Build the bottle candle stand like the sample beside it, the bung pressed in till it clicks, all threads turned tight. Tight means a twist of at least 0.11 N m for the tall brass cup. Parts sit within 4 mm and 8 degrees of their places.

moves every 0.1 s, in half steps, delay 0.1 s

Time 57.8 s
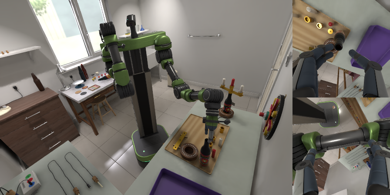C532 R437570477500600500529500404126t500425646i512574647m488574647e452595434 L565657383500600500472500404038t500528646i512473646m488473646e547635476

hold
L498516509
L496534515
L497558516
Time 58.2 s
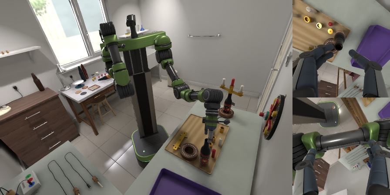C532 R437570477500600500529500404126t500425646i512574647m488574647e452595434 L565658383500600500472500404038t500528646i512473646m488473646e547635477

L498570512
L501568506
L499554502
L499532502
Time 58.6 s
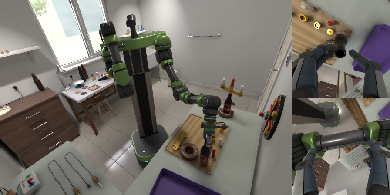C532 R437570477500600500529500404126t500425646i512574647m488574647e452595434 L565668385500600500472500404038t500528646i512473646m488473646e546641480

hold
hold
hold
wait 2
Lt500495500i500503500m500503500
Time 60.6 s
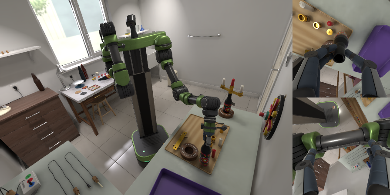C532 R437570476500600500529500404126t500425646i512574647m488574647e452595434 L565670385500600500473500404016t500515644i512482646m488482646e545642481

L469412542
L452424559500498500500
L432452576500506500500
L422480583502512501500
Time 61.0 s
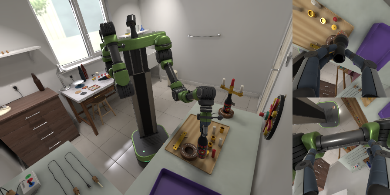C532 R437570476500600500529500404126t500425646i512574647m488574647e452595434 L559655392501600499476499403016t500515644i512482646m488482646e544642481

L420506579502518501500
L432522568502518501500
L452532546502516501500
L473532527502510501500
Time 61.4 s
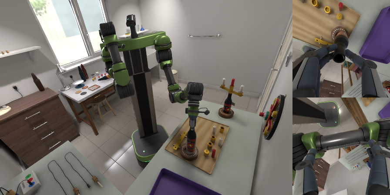C532 R437570477500600500529500404126t500425646i512574647m488574647e452595434 L547656404500600499467499406016t500515644i512482646m488482646e538652488

L487522513
L495512506
L497502503500502500500
hold
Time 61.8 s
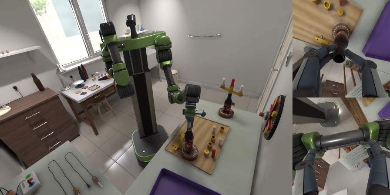C532 R437570476500600500529500404126t500425646i512574647m488574647e452595434 L544660406500600500464500407016t500515644i512482646m488482646e536655491

hold
hold
hold
L502498501
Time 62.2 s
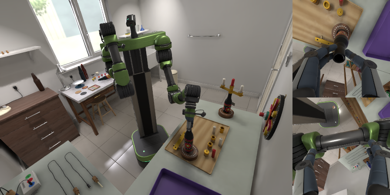C532 R437570477500600500529500404126t500425646i512574647m488574647e452595434 L544660406500600500463500407016t500515644i512482646m488482646e536655491

L503502497504500498500
L505504494507500498500t500480491i500519492m500519492
L505506494507500498500
L504506495504500498500
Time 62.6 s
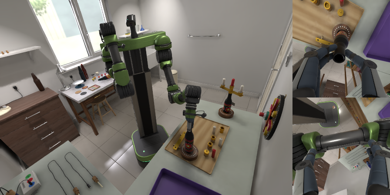C532 R437570477500600500529500404126t500425646i512574647m488574647e452595434 L545661405501600502463503407016t500515644i512482646m488482646e537655490

L503508497
L500508500501500498500
L499510502
L499510502
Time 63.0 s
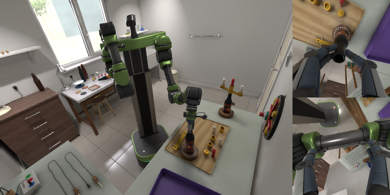C532 R437570476500600500529500404126t500425646i512574647m488574647e452595434 L545663405501600504463504407016t500515644i512482646m488482646e537654490

L500510503
L500510503
L500512503
L499512502
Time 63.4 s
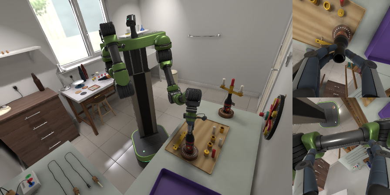C532 R437570476500600500529500404126t500425646i512574647m488574647e452595434 L545665405502600504463505407016t500515644i512482646m488482646e536655490

L499512502
L499512502
L500512503
L500512503
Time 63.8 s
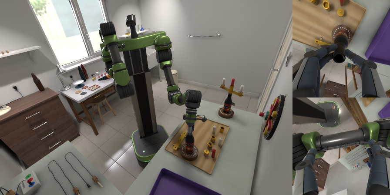C532 R437570476500600500529500404126t500425646i512574647m488574647e452595434 L545668404502600504463504407016t500515644i512482646m488482646e536655491

L500512503
hold
hold
L499498502
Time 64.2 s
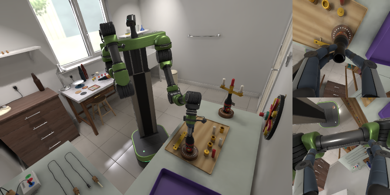C532 R437570477500600500529500404126t500425646i512574647m488574647e452595434 L545670405502600504463505407016t500515644i512482646m488482646e536656492

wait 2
Lt500486495i500514495m500514495
Lt500496499i500504499m500504499
L500496503t500501500i500499500m500499500
L500494503t500502500i500498500m500498500
L500478503t500503500i500497500m500497500
L499460502t500505500i500496500m500496500
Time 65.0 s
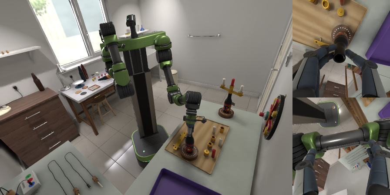C532 R437570477500600500529500404126t500425646i512574647m488574647e452595434 L545670405502600504463505407020t500518645i512480646m488480646e536656492

L499442502t500510500i500491500m500491500
L500436503t500509500
L510446500500496500500i500496500m500496500
L527464499500492500500t500503500i500499500
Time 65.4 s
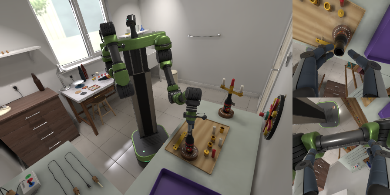C532 R437570477500600500529500404126t500425646i512574647m488574647e452595434 L545664404502600504463504407034t500525645i512474646m488473647e537653489

L551492495500484500500
L570520490499480502500
L581554489497476500500
L580582488497476500500
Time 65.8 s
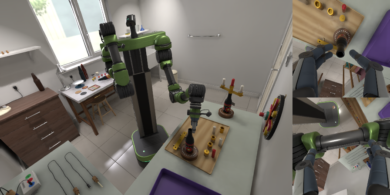C532 R437570477500600500529500404126t500425646i512574647m488574647e452595434 L550658404501600504469504405041t500529645i512471646m488471647e540651488

L570604490497476500500
L557616490496478499500
L546624491496480499500
L540626492496482499500
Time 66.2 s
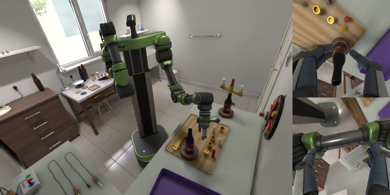C532 R437570477500600500529500404126t500425646i512574647m488574647e452595434 L565675401500600503484503401041t500530645i512471646m488471647e543654492

L539616493496484499500
L535600495496486499500
L527576499496490499500
L517554501
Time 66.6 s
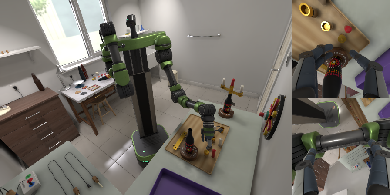C532 R437570477500600500529500404126t500425646i512574647m488574647e452595434 L572695399500600501494501400041t500530645i512471646m488471647e544657496

L506530502
L502512501498498499500
hold
hold
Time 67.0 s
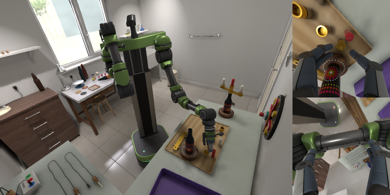C532 R437570477500600500529500404126t500425646i512574647m488574647e452595434 L574702399500600500496500400041t500530645i512471646m488471647e544658497

hold
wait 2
L497510500
L497524500
L497538500
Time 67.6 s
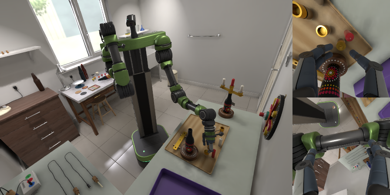C532 R437570477500600500529500404126t500425646i512574647m488574647e452595434 L574703399500600500497500400041t500530645i512471646m488471647e544659497

L499546502
L497542503
L497534503
L499520502499500502500
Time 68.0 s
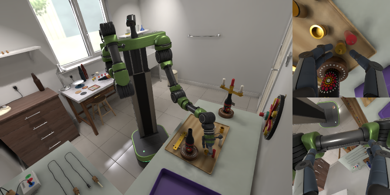C532 R437570477500600500529500404126t500425646i512574647m488574647e452595434 L574710399500600500497500400041t500530645i512471646m488471647e544659498

hold
hold
L499498502500500500500
hold
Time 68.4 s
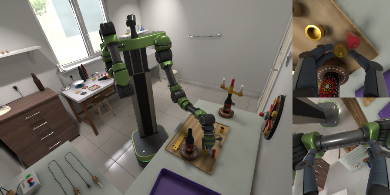C532 R437570477500600500529500404126t500425646i512574647m488574647e452595434 L573713399500600500497500400041t500530645i512471646m488471647e544659498

hold
Lt500493500i500508500m500508500
Lt500489500i500512500m500512500
Lt500489500i500511500m500511500
Lt500495499i500504499m500505499
Lt500487495i500510496m500510496
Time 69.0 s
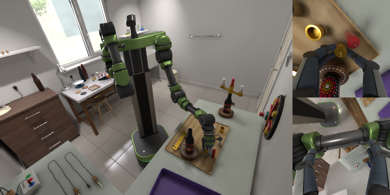C532 R437570477500600500529500404126t500425646i512574647m488574647e452595434 L573713399500600500497500400026t500522645i512479647m488479647e544659498

Lt500479490i500517493m500516493
Lt500478490i500517493m500517493
Lt500478490i500519493m500518493
hold
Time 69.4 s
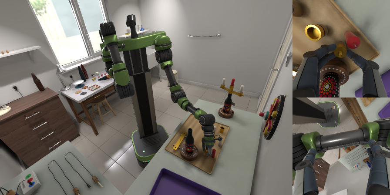C532 R437570476500600500529500404126t500425646i512574647m488574647e452595434 L573713399500600500497500400022t500519644i512480646m488480646e544659498

Lt500479491
hold
hold
hold
L499496502
L499494502
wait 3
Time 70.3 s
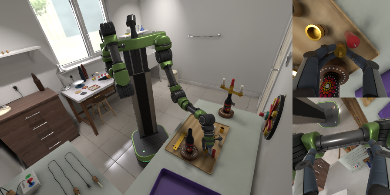C532 R437570477500600500529500404126t500425646i512574647m488574647e452595434 L573713399500600500497500400022t500519644i512480646m488480646e544659498

hold
R499494502e497498500 L500492503e501488496
R497482503e497486500 L500480503e501478496
R497466503e498472499 L500464503e501462496
R497452503e500458500 L499450502e501452496
R499440504e500444500 L497436503e501446496
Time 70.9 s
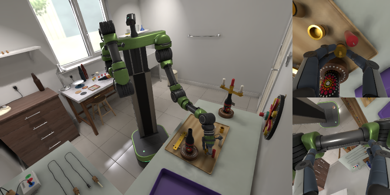C532 R437567476500600500529500404126t500425646i512574647m488574647e452592434 L574710399500600500497500400022t500519644i512480646m488480646e544656498

R499434504e500440500 L497432503e501444496
R500438503e500442500 L497436503e501442496
R499444502e500448500 L499442502e502440494
R499446502e498452499 L499444502e502440494
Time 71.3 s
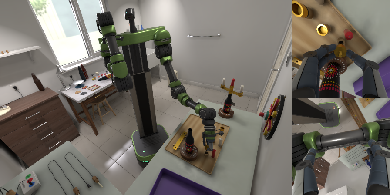C532 R437557477500600500529500404126t500425646i512574647m488574647e452582434 L573700399500600500497500400022t500519644i512480646m488480646e544648498

R497446503e498452499 L499444502e502442494
R497446503e498450499 L500444503e501444496
R497446503e500452500 L500444503e501444496
R497446503e500452500 L500444503e501444496
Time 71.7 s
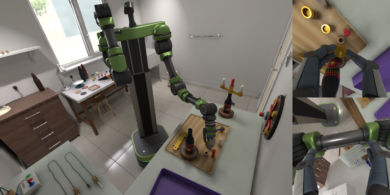C532 R437549476500600500529500404126t500425646i512574647m488574647e452573434 L573692399500600500497500400022t500519644i512480646m488480646e544639498

R499448504e500454500 L499446502e501444496
R499448504e500454500 L499446502e501444496
R500450503e500454500 L499448502e501444496
R499448502e500454500 L499446502e501444496
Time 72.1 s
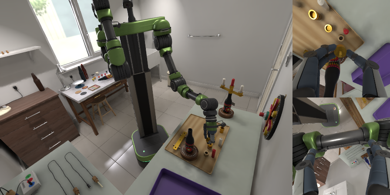C532 R437539477500600500529500404126t500425646i512574647m488574647e452564434 L574682399500600500497500400022t500519644i512480646m488480646e544630498

R499450502e497456500 L497448503e501444496
R497456503e497462500 L497454503e501444496
R497468503e499474502 L497466503i500520492e501452496
hold
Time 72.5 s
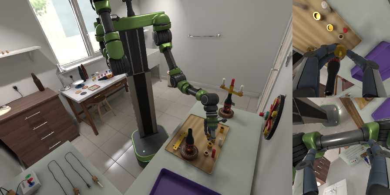C532 R437530476500600500529500404126t500425646i512574647m488574647e452556434 L573673399500600500497500400022t500519644i512480646m488480646e544621498

hold
hold
hold
hold
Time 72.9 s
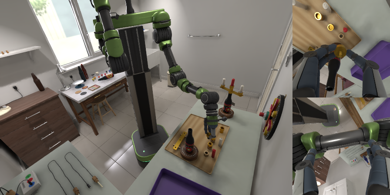C532 R437529476500600500529500404126t500425646i512574647m488574647e452554434 L573671399500600500497500400022t500519644i512480646m488480646e544618498

hold
L497492503
L495480503500498500500
L488464505500496500500
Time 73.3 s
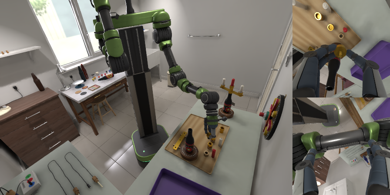C532 R437528476500600500529500404126t500425646i512574647m488574647e452554434 L573671399500600500497500400022t500519644i512480646m488480646e544618498

L473446511500494500500
L455430517
L434420521500500500500
L418414521500506500500
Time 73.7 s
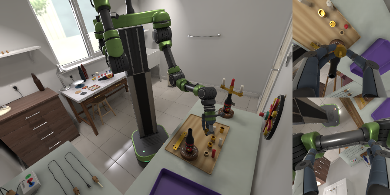C532 R437528476500600500529500404126t500425646i512574647m488574647e452554434 L570664400499600500499500400022t500519644i512480646m488480646e542619500

L404424520501514498500
L400436519501520498500
L404462520501524498500
L417484523502524501500
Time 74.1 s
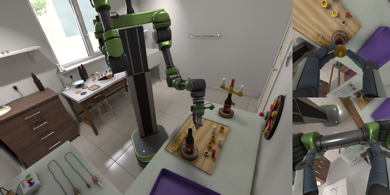C532 R437528476500600500529500404126t500425646i512574647m488574647e452554434 L553650403501600500491500400022t500519644i512480646m488480646e536621501

L441504519502520501500
L464514512
L484514507500506500500
hold
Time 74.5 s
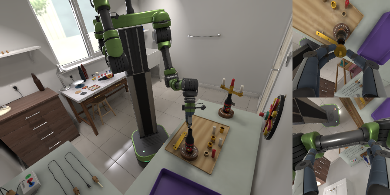C532 R437528476500600500529500404126t500425646i512574647m488574647e452554434 L543650406500600500481501402022t500519644i512480646m488480646e532624504

L499500502499502502500
L500498503
hold
R499498504
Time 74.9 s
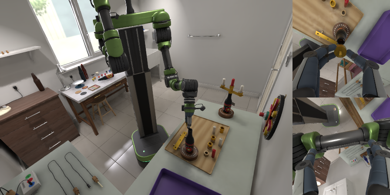C532 R437528476500600500529500404126t500425646i512574647m488574647e452554434 L543652406500600500480500402022t500519644i512480646m488480646e532624504

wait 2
L502498501501500498500
L506500499t500480492i500521492m500519493
L510502498504500498500
L511504499504500498500
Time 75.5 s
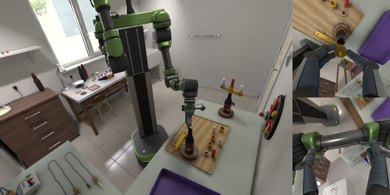C532 R437528476500600500529500404126t500425646i512574647m488574647e452553434 L543652406500600500480501402022t500519644i512480646m488481646e532624504

L511506499504500498500
L508508499504500498500
L506508499
L504508501
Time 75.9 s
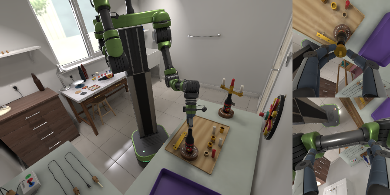C532 R437528476500600500529500404126t500425646i512574647m488574647e452553434 L545653405501600503480503402022t500520644i512480646m488481646e533623502

L500510503
L500512503
L500512503
L500512503
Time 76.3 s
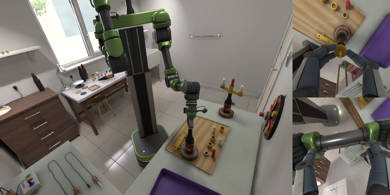C532 R437528476500600500529500404126t500425646i512574647m488574647e452553434 L546655405501600504480504402022t500520644i512480646m488481646e533623502

L500512503
L499512502
L499512502
L499512502
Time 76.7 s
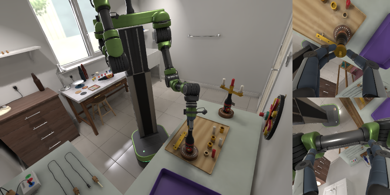C532 R437528476500600500529500404126t500425646i512574647m488574647e452553434 L546657405501600504480504402022t500520644i512480646m488481646e533623503

L500512503
L500512503
L500510503
hold
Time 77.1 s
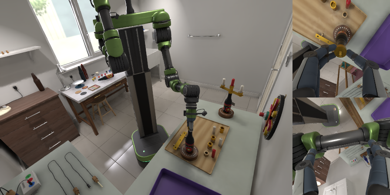C532 R437528476500600500529500404126t500425646i512574647m488574647e452553434 L546660405501600504480504402022t500520644i512480646m488481646e533623504

hold
hold
L499506502
L499514502
L499520502
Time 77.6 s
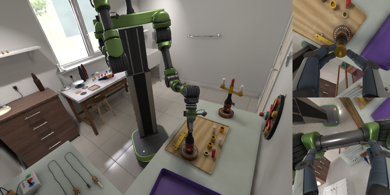C532 R437528477500600500529500404126t500425646i512574647m488574647e452554434 L546661405501600504480504402022t500520644i512480646m488481646e533624504

L499524504
L499530504
L499534504t500478490i500518493m500518493
L500534503
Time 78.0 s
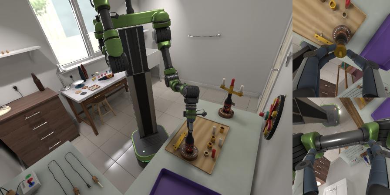C532 R437528477500600500529500404126t500425646i512574647m488574647e452554434 L546661405502600503480503402022t500519644i512480646m488481646e533623504

hold
L501532506
hold
hold
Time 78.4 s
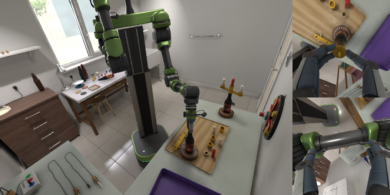C532 R436528477500600500529500404126t500425646i512574647m488574647e452554434 L545662405502600503480503402021t500517642i512478645m488479645e533623503

L501534508
L501538508
L501542508
L499542507
Lt500481493m500519494
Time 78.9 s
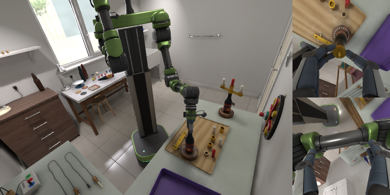C532 R436528477500600500529500404126t500425646i512574647m488574647e452554434 L545662405502600502480503402021t500517642i512478645m488479645e533623503

hold
hold
L501524508
L501510508
L502496507
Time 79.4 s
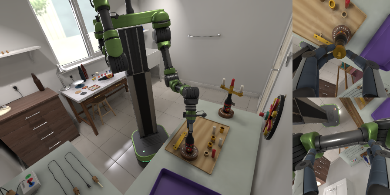C532 R436528477500600500529500404126t500425646i512574647m488574647e452554434 L545662405502600503480503402021t500517642i512478645m488479645e533623503

L502484507
L501484506
hold
L498488506
